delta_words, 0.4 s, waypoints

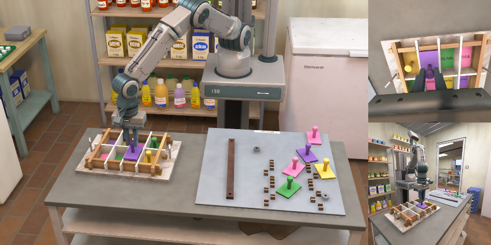R -211 900 1294, 0 100 1, -98 0 19, 18. Base. Camera 1009, -2 54 84, 100 3 0

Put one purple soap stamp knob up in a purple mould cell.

R down 10 close 18 B500500500
